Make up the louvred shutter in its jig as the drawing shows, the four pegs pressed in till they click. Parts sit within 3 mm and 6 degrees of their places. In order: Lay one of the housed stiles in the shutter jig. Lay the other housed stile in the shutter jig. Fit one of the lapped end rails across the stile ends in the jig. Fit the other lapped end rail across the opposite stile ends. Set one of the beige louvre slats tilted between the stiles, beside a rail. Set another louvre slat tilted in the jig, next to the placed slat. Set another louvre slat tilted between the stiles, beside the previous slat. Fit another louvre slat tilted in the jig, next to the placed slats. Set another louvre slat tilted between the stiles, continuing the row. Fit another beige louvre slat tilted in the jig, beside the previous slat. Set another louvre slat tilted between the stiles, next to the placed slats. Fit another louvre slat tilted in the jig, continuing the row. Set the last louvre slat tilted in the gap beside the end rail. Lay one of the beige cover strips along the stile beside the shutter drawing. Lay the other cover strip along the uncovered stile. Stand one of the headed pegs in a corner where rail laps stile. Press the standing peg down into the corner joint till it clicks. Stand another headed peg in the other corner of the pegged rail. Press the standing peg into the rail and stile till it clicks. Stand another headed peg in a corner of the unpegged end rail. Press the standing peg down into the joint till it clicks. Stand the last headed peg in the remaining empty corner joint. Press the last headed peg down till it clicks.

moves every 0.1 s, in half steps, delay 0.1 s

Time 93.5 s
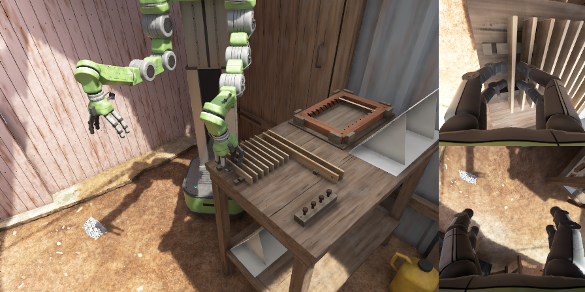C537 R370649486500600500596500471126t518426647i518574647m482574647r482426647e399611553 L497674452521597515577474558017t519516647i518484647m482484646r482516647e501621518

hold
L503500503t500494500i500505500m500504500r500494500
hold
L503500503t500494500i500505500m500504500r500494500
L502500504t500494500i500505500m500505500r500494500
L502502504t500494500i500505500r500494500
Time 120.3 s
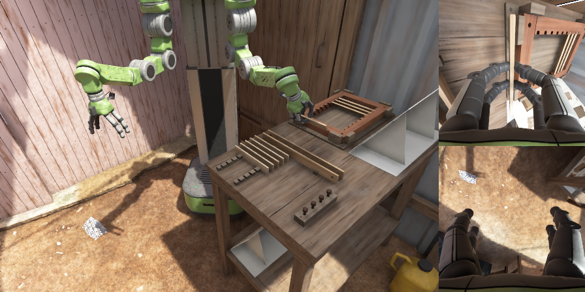C537 R370649486500600500596500471126t518426647i518574647m482574647r482426647e399611553 L583657508546583532566444550000t519507645i518491646m482492646r482508645e525620559

L608498569508502486500
L608498569508502486500
L608498569508500486500
L608498566508500486500
L598510562507502487500
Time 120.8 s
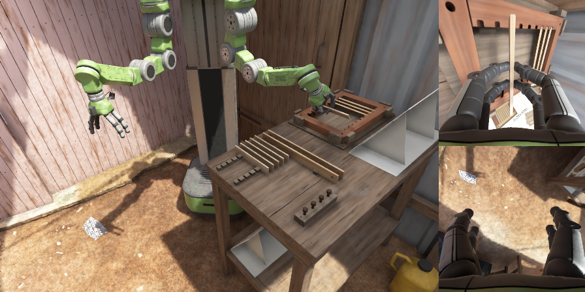C537 R370649486500600500596500471126t518426647i518574647m482574647r482426647e399611553 L612657526555575538560434545000t519507645i518491646m482492646r482508645e531625562

L585524555504502490500e520512508
L561530541
L536528526501500496500i500539472r500464475
L515516514
L503504506
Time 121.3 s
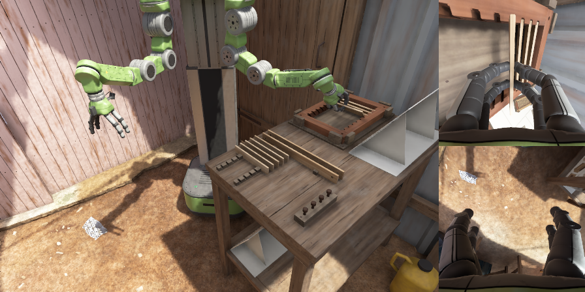C537 R370649486500600500596500471126t518426647i518574647m482574647r482426647e399611553 L629664537558571540556429543000t519507645i518491646m482492646r482508645e535628564

hold
hold
hold
hold
L503506506499502501500
L506512508
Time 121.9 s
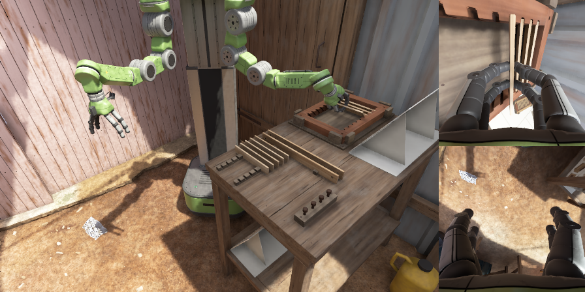C537 R370649486500600500596500471126t518426647i518574647m482574647r482426647e399611553 L629664537559570540556429542000t519507645i518491646m482492646r482508645e535628564

L503508511
L498502511
L496502510501500501500
L500502506503498503500
L503502503503496503500
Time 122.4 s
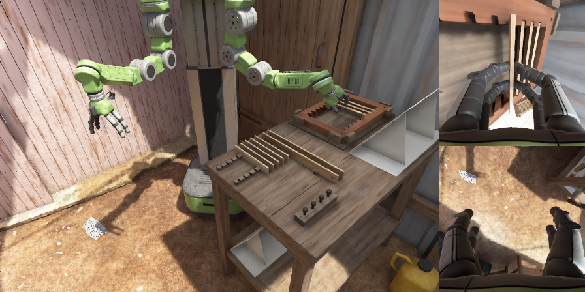C537 R370649486500600500596500471126t518426647i518574647m482574647r482426647e399611553 L629666539558571539557430542000t519507645i518491646m482492646r482508645e535628564

L504504504503496503500
L507508504
L511512505
L513516510
L516520512
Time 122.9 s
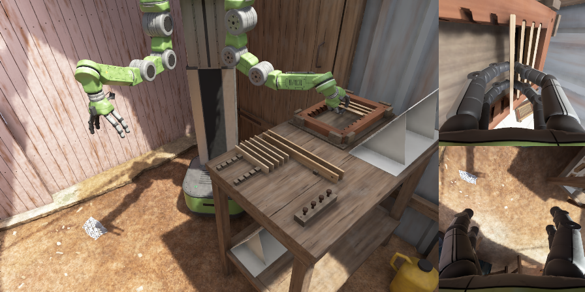C537 R370649486500600500596500471126t518426647i518574647m482574647r482426647e399611553 L632669540556571542558430542000t519507645i518491646m482492646r482508645e538629563

L516522515t500476486i500539471m500539472r500465476
L515520514
L509512508
hold
hold
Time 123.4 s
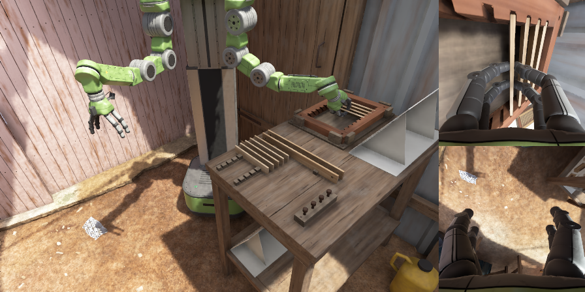C537 R370649486500600500596500471126t518426647i518574647m482574647r482426647e399611553 L635674543556571542558430542000t519507645i518491646m482492646r482508645e539630563

hold
hold
L499498501
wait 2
L497498500t500487494i500522488m500522488r500480490
Lt500500499i500501500m500501500r500499500
Lt500501500i500499500m500499500r500501500
L499498501t500501500i500499500m500499500r500501500
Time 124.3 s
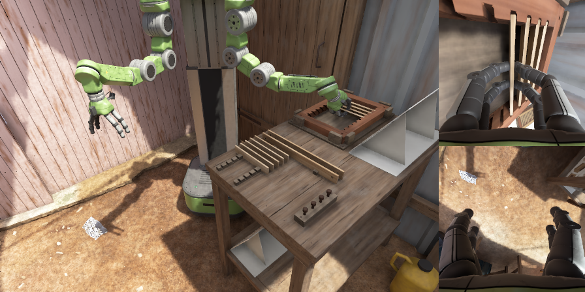C537 R370649486500600500596500471126t518426647i518574647m482574647r482426647e399611553 L635673542556571542558430542004t519509645i518490646m482490646r482509646e539630563

Lt500501499i500499499m500499499r500501499
Lt500502499i500498499m500498499r500501499
Lt500503499i500497499m500497499r500502499
L496494502t500502500i500498500m500498500r500502500
L484478493t500500501
L471460481t500501501i500498501m500498501r500502501
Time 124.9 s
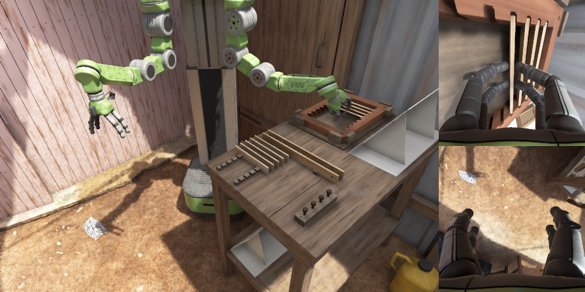C537 R370649486500600500596500471126t518426647i518574647m482574647r482426647e399611553 L634672542556571542558430542011t519513645i518486646m482487646r482513645e538630564

L452442466499500501500t500502501m500498501r500503501
L434436457497500503500t500503501i500498501m500498501
L415452447496500507500m500498500r500502501
L402478441495498509500
L395494437493498510500m500499500
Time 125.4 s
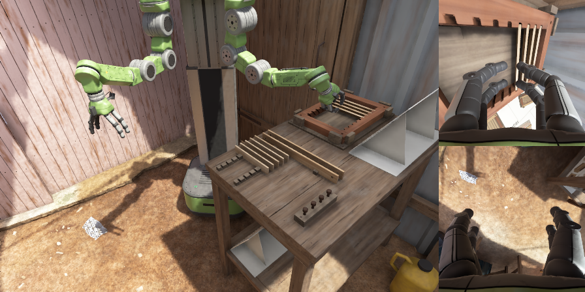C537 R370649486500600500596500471126t518426647i518574647m482574647r482426647e399611553 L615660529554574539560433544015t519515646i518484647m482484646r482516646e532625562

L393498435493498513500
L393500438492498514500
L393500435490498513500
L393498435490500513500e482476481
L392498437492500514500t500501500
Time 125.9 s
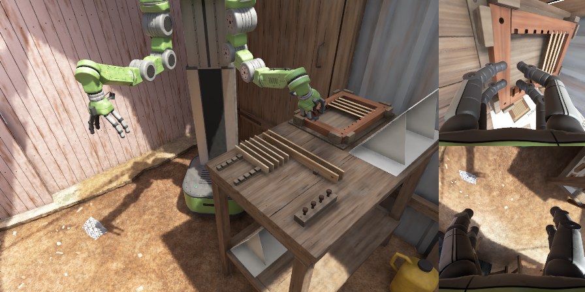C537 R370649486500600500596500471126t518426647i518574647m482574647r482426647e399611553 L586659511546582534566443549016t519516646i518484647m482484647r482516647e525621559

L392498437492498514500
L392500437490498513500
L393498435490500513500
L393498435490500513500
L392498437492500514500
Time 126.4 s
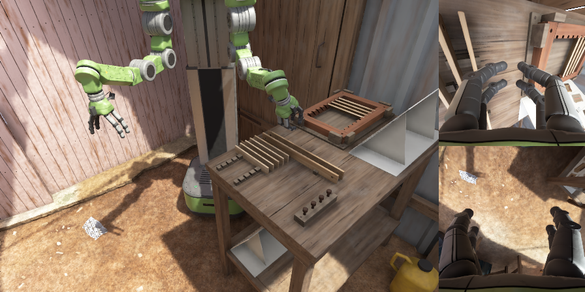C537 R370649486500600500596500471126t518426647i518574647m482574647r482426647e399611553 L558659493538589527571454553016t519516646i518484647m482484647r482516647e521616551

L392500437491500516500
L392498437489500514500
L392498437490500513500
L393498438490500513500
L393500438490500513500
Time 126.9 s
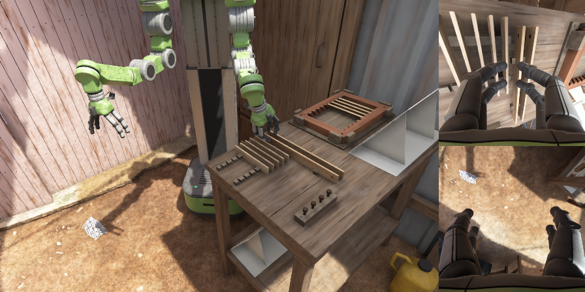C537 R370649486500600500596500471126t518426647i518574647m482574647r482426647e399611553 L529659475527594520575466556017t519516646i518484647m482484647r482516647e514614539

L406514445490500513500
L424530456492500512500
L455540474
L483538492
L499524501
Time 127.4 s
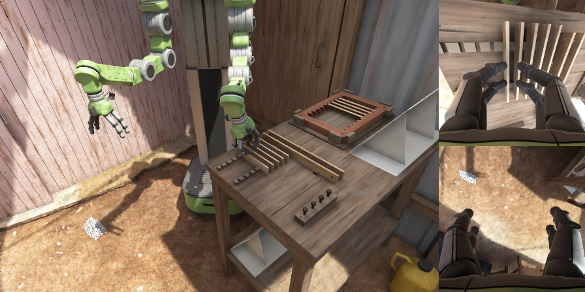C537 R370649486500600500596500471126t518426647i518574647m482574647r482426647e399611553 L513667465521596516577473557017t519516646i518484647m482484647r482516647e509620531

hold
hold
hold
hold
hold
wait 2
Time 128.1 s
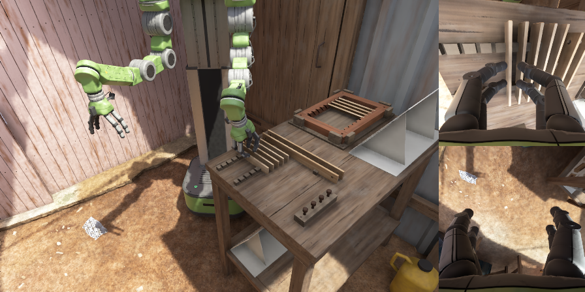C537 R370649486500600500596500471126t518426647i518574647m482574647r482426647e399611553 L513668465521597516577474558017t519516646i518484647m482484647r482516647e509621531

hold
L503502500499498499500
L504508498
L504522498e501508496
L503532500e501510499
L501524501e500508500
L500508503
